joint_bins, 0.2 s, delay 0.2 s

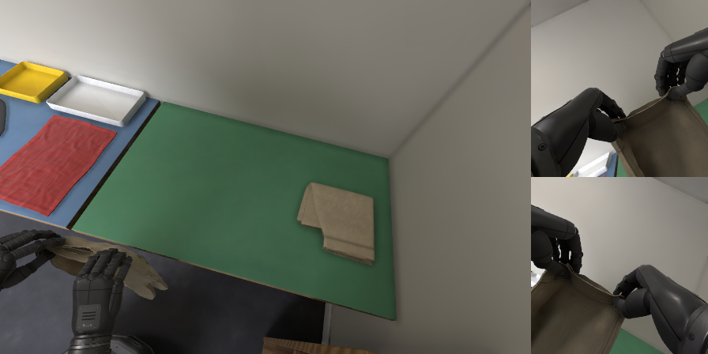R joints 19 42 -30 124 1 -23 49, 498 -110 330, 71 46 -53, 49 21 84, 0, tips 16 43 122, 21 57 125, 3 54 125, -12 51 122, -27 53 109. L joints 29 17 -59 124 -45 -70 65, 473 4 330, 84 -13 -53, -53 -2 -85, 1, tips 15 -38 124, 20 -56 126, 4 -54 125, -12 -48 122, -28 -50 109. Torso joints 377. Base. Camera 499 -410 885, 52 15 -84, 44 -89 11

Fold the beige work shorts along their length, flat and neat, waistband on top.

127 123 119 108 129 136 127 0 128 128 128 128 128 128 128 128 128 128 128 128 128 128 128 121 130 128 109 129 139 145 0 128 128 128 128 128 128 128 128 128 128 128 128 128 128 128 128 128 128 128
